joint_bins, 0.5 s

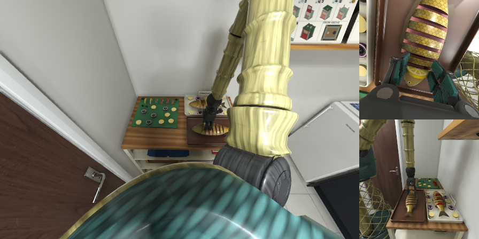R joints 143 38 -32 130 78 5 6, 389 -545 83, 0 0 -100, -76 66 0, 55. Torso joints 826. Base. Head -40 51. Camera 109 -50 790, 49 -41 -77, -65 -76 0

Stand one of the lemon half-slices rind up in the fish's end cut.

135 152 134 126 107 152 136 125 128 128 128 128 128 128
